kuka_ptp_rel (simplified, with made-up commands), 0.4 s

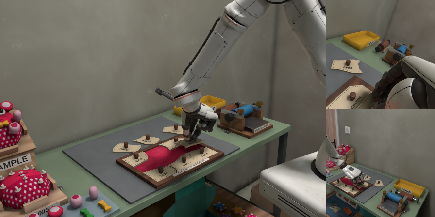R joints -33 28 118 -83 58 142, 599 147 876, 31 3 -95, 40 -91 10, 7, tips 21 50 176, 34 78 178, 8 78 177, -14 61 80, -31 59 72. Torso joints 536. Camera -414 760 1416, 84 -42 -34, -46 -89 -4

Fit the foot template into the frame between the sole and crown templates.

PTP_REL {A1 0.07, A2 1.35, A3 -0.30, A4 -0.22, A5 -0.08, A6 0.91}
GRIP(0.0)
